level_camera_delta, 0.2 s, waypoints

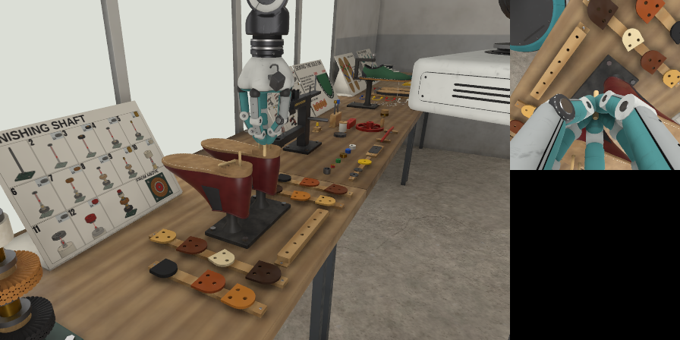R 19 199 680, -1 100 0, -70 -1 71, 2, tips 0 -9 147, 9 -3 147, 6 8 148, -5 7 149, -8 -3 148. Camera 464, 0 37 93, 100 1 0

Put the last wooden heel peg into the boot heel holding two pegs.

R459492532500500499498t500503499i495502497m496495497r503494497l505502497
